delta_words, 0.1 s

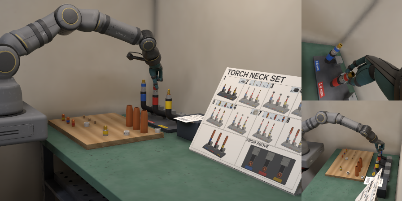R 22 236 1606, 0 100 2, 46 -2 89, 0, tips 2 31 104, 23 48 105, 6 37 59. Base. Camera 396, 0 18 98, 100 -1 0

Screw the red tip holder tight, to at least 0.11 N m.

R right 0t510506499i496492497m500500500 B500500500
